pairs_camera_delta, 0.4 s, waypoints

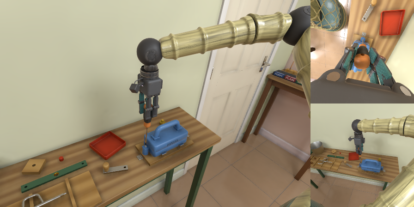R -28 29 711, -5 85 53, -53 -47 70, 32. Base. Camera 1514, 7 -84 -53

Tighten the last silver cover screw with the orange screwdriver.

position x=+0 y=-1 z=+1 rotation rx=+3.4 ry=-40.4 rz=-25.1 grip=-9 | base forward=+0 left=+0 turn_left=+0.0
